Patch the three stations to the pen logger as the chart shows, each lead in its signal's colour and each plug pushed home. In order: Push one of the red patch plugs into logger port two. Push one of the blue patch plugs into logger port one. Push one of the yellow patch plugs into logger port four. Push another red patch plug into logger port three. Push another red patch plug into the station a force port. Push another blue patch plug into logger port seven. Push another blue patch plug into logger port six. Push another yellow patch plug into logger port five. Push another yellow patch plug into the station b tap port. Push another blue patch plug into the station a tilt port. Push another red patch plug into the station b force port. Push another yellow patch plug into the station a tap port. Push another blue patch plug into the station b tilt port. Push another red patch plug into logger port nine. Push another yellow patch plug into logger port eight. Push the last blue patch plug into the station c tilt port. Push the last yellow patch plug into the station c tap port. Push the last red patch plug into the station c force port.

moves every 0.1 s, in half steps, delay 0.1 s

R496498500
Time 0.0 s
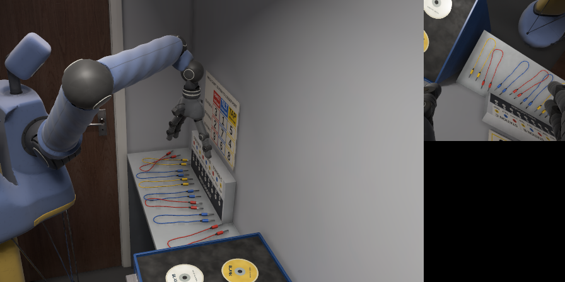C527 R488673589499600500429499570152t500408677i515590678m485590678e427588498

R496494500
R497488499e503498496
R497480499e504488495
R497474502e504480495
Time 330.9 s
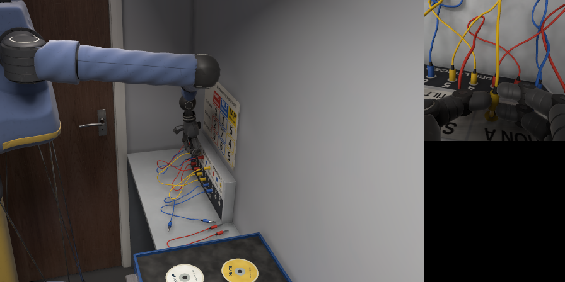C527 R491744701513599502460503592005t500485658i515513659m485513660e496611604

Rt500495500i500506500m500506500
Rt500494501i500507501m500507501
Rt500494501i500506501m500508501
Rt500495501i500502500m500508502
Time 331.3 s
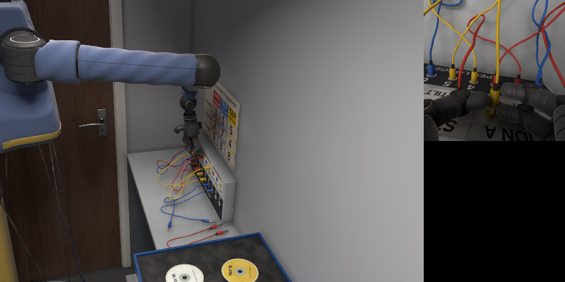C527 R491743702513599502461504592014t500481658i515519660m485515658e496610604

Rt500495502m500509503
R494502501498500501500m500509503
R483502498497504504500e498502508
R472504495497510506500m500508503e498504508
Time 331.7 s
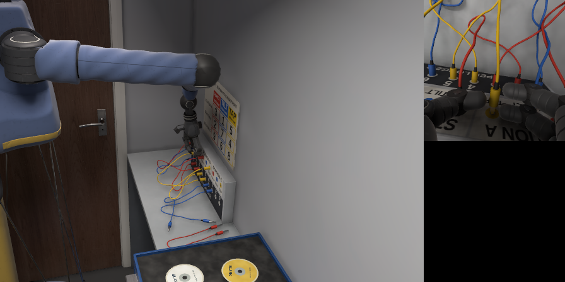C527 R490743701512599501463504593021t500476659i515520660m485519659e496610605

R468504495497512506500t500500501m500507503
R469504494497510506500t500506499i500496500m500501502
R482502496t500507499m500497501
Rt500506499i500496500m500495499
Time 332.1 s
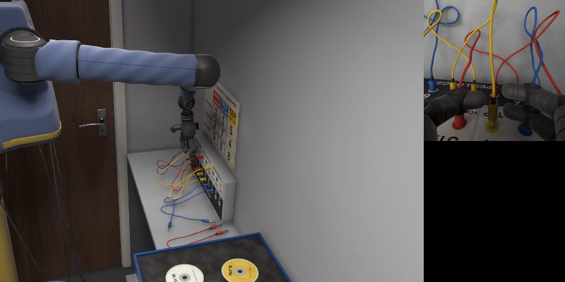C527 R486744700508600499469503595016t500481659i515517660m485522661e496611604

Rt500504499i500496500m500494499
Rt500503500i500496501m500494500
Rt500503500i500496500m500495500
Rt500503500i500495500m500495500
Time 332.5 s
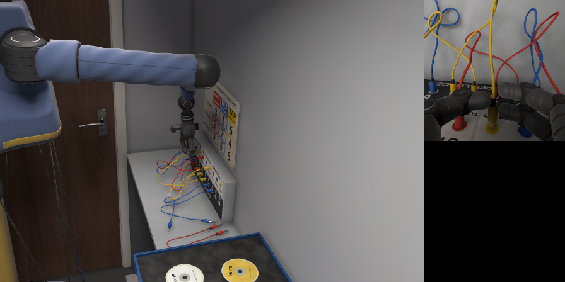C527 R486744700508600499469504595006t500485659i515513660m485515660e496611605

Rt500504500i500495500m500495500
Rt500504500i500495500m500500499
Rt500501499i500499500m500498499
Rt500503498i500498499m500495498
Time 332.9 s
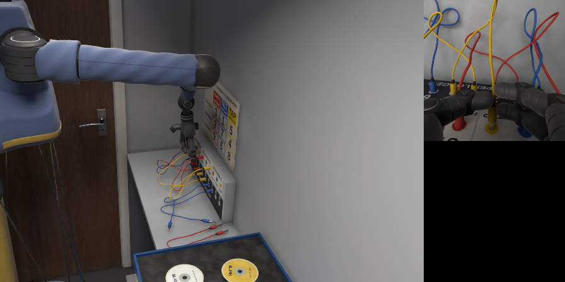C527 R486744700508600499469504595001t500488659i515508660m485514661e496611605

hold
hold
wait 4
R502498503
R509496504
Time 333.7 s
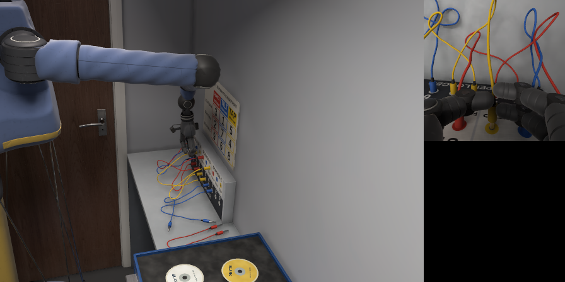C527 R486744700508600499468504595000t500488659i515507660m485513661e496611605

R515496506
R516498507
R517498506
R523498508
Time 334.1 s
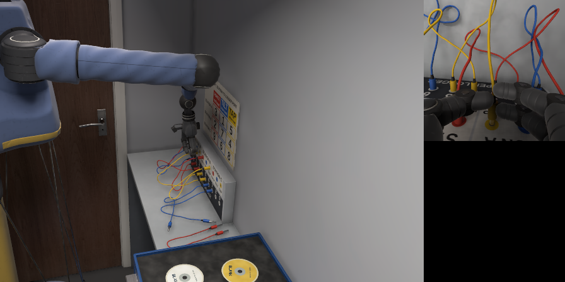C527 R487743701508600499468504595000t500487659i515507660m485513661e496611605

R524500510
R523500508
R517500506
R512500505
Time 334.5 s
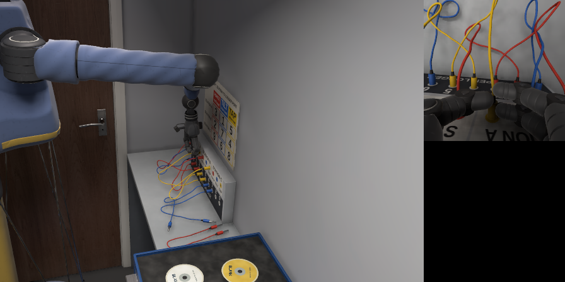C527 R490743702507600499468503595000t500487659i515507659m485513661e496611605

R506500503
R501500502
R496500500
R492500498
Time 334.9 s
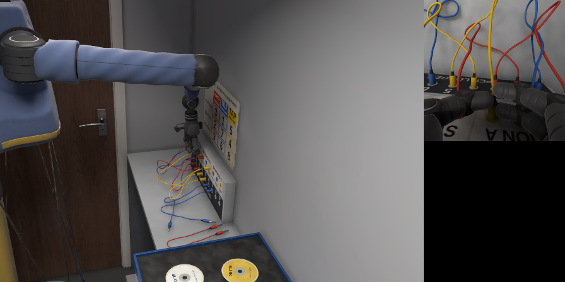C527 R490743702508600499468503595000t500487659i515507659m485513661e496611605

Rt500500499i500503500m500499499
Rt500495499i500509500m500504499
Rt500491501i500513501m500507500
R493500499t500492500m500508500
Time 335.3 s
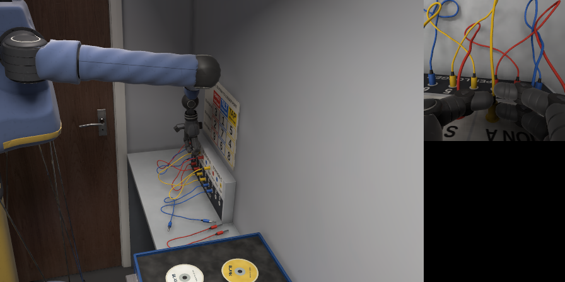C527 R490743701508600499469503595009t500483659i515514660m485514659e496611605

Rt500495500m500508501
Rm500508501
Rm500508502
Rm500508502
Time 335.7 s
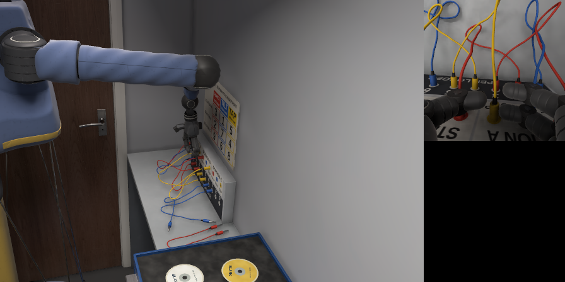C527 R490743701508600499469503595019t500478659i515520660m485518658e496611605

hold
Rm500508503
R493494504m500508503
R493488504m500508504
Rm500506503
Rm500499500
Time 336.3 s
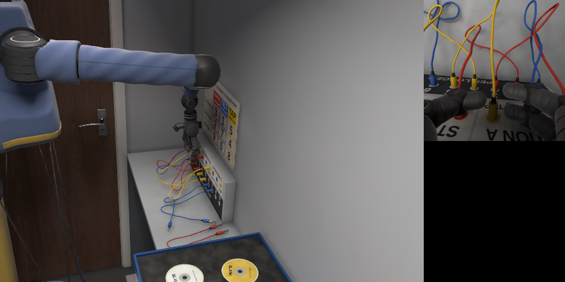C527 R489742701508600499469503595023t500478659i515520660m485526662e496611605

R497496499m500495498
hold
hold
hold
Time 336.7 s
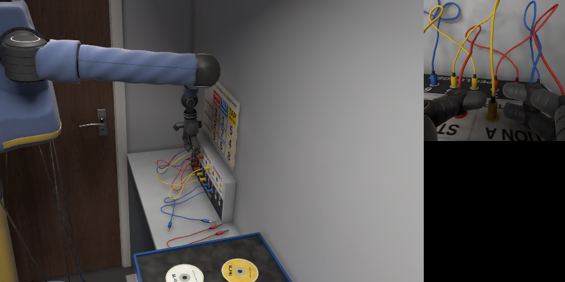C527 R489742701508600499469504595021t500478659i515520660m485522660e496610605

R491478500m500499500
R487458493e502474492
R500454470499500503500e507470467
R515466441501502506500e509482433
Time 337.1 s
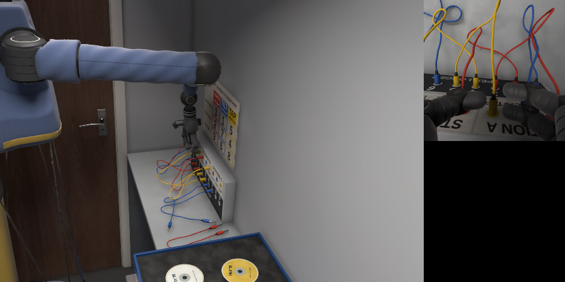C527 R489735698508600498469504595020t500478659i515520660m485521660e497606601

R528480414501508506500e510492403
R531494396502516503500e506500391
R527504387501520502500e502506384
R527504384502524499500e496502386
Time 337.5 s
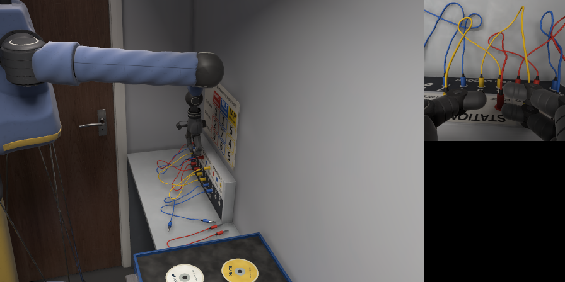C527 R496733677505600500479501598020t500478659i515520660m485521660e498604578

R522512383500524500500e491512384
R526504385502524499500e485506382
R522512383500524500500e481508387
R526510383499524498500e477508392
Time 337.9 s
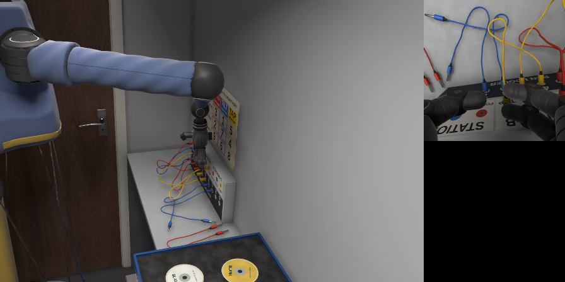C527 R501736654505600500495500600020t500478659i515520660m485521660e495605552

R524526391499522498500e475512406
R520546404500518500500
R515562428500514500500
R509576450499508498500
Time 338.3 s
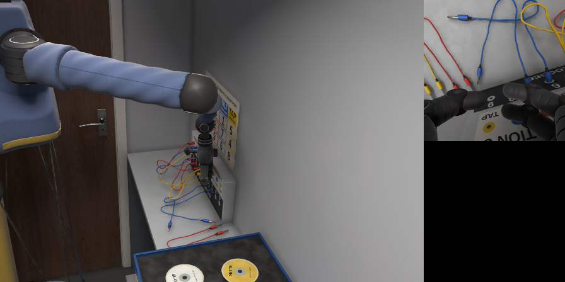C527 R507746629505600500511500599020t500478659i515520660m485521660e490609535

R504584470
R503580480e497542502
R500564488e498532505
R498546492e497524499
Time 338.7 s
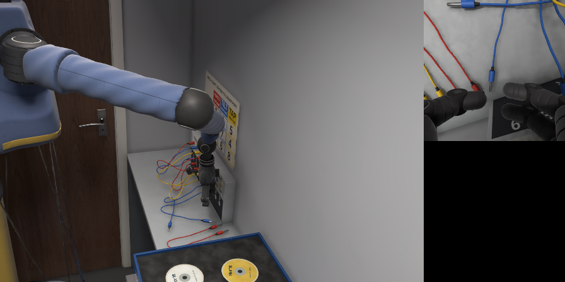C527 R509763624505600499512501599020t500478659i515520660m485521660e490618535

R497524495
hold
hold
hold
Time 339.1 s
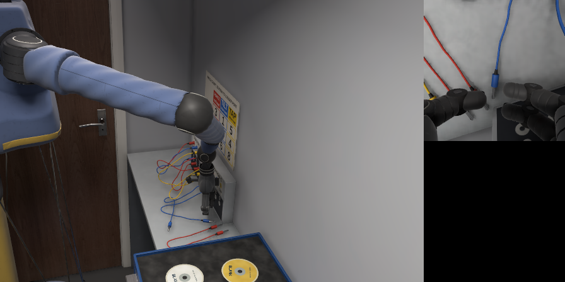C527 R509767624506600499512500599020t500478659i515520660m485521660e489620535

hold
hold
R497516502502504499500
R497538502502506499500
R497550502499506498500
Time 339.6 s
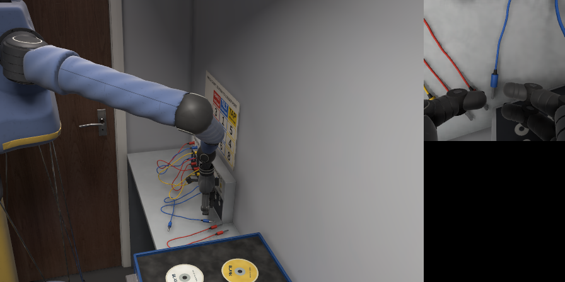C527 R508771624506600500515499599020t500478659i515520660m485521660e489623535

R498552501499504498500e502530520
R496546500
R497532502
R497522502
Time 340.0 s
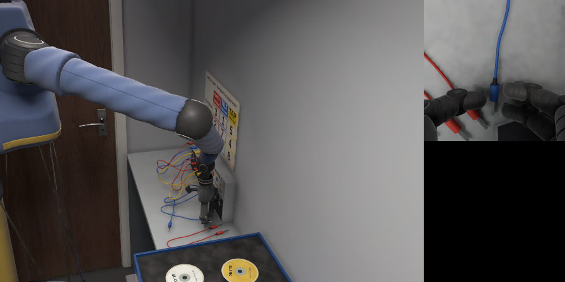C527 R508782624506600499516500599020t500478659i515520660m485521660e489628539

R497516499
R497506499
hold
Rt500504500i500497501m500496500
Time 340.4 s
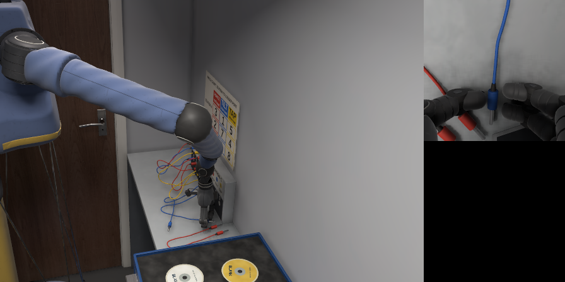C527 R508784624506600499516499599020t500478659i515520659m485521660e489630540

Rt500505500i500496501m500495500
Rm500495500
R497494499t500503500i500496501m500495500
R497490499t500499500m500495500
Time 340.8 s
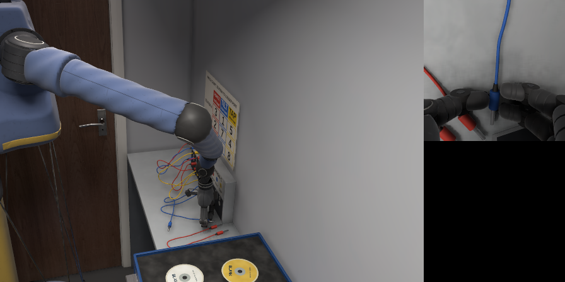C527 R508784624506600499516499599011t500483659i515516660m485516660e489630539

R497490499i500501501m500499500
Rt500502498i500499499m500499498
Rt500506497i500497498m500496497
Rt500509496i500493497m500493497
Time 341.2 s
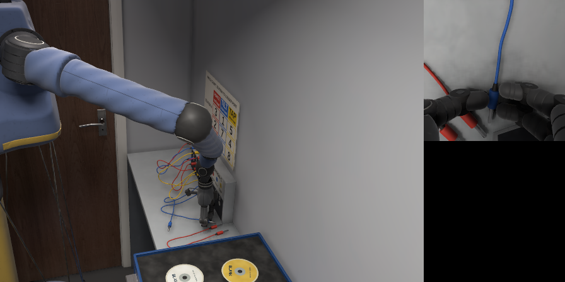C527 R508783624506600499516500599009t500483658i515515660m485513659e489629539

Rt500499501i500501501m500501501
Rt500502500i500499500m500498500
R497494502t500505498i500496498m500496498
R496474505t500507496i500494497m500494497
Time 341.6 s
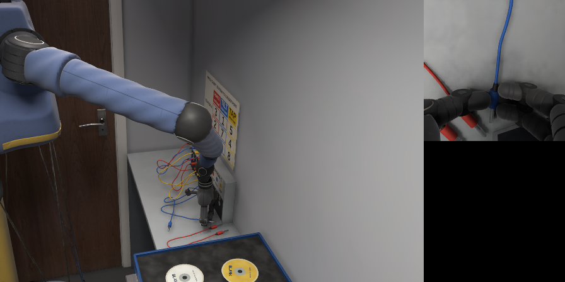C527 R508783624507600499516500599007t500484658i515514660m485513660e489629539

R494450510501502502500e503472494
R494432515t500508496i500494497m500492496
R491426516499498503500
R488422523499496503500
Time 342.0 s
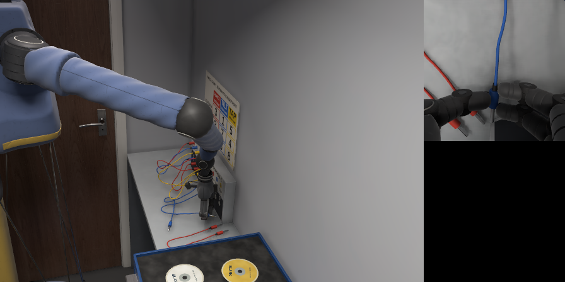C527 R508771626506600500517499599007t500484658i515513660m485513660e490622537

R486416533499494503500e509462511
R482412546497488502500e514460529
R478410563497480502500e517458543
R471416580497474499500e520462560
